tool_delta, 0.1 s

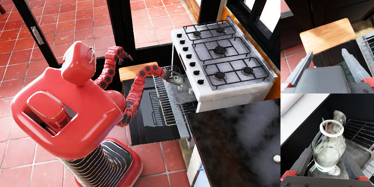R 221 1243 1117, 89 42 -16, -41 61 -68, 65. L -218 1278 1428, 21 87 45, 98 -16 -14, 80. Camera 1428, -6 78 63, 100 8 0

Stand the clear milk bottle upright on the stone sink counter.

R531512481493519489490 L500500500
